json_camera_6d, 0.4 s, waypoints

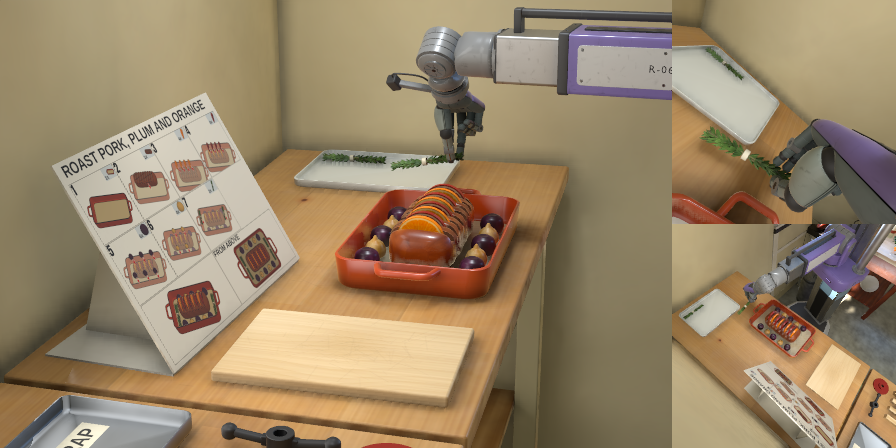R 207 -126 1979, 7 94 33, 34 -33 88, 11, tips 15 33 121, 24 58 122, 6 61 123, -8 28 65, -17 31 57. Base. Camera 648, -2 -94 -33
{"arm": {"position": [0.207, -0.126, 1.979], "rotation": [-0.939, -0.045, 0.342, 0.336, -0.334, 0.881], "gripper": 0.011, "thumb": [0.015, 0.033, 0.121], "index": [0.024, 0.058, 0.122], "middle": [0.006, 0.061, 0.123], "ring": [-0.008, 0.028, 0.065], "little": [-0.017, 0.031, 0.057]}, "base": [0.000, 0.000, 0.000]}

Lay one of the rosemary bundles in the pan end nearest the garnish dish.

{"arm": {"position": [0.235, -0.106, 1.888], "rotation": [-0.912, 0.066, 0.406, 0.363, -0.334, 0.870], "gripper": 0.000, "thumb": [0.016, 0.047, 0.116], "index": [0.022, 0.052, 0.120], "middle": [0.005, 0.053, 0.120], "ring": [-0.008, 0.028, 0.064], "little": [-0.016, 0.031, 0.058]}, "base": [0.000, 0.000, 0.000]}
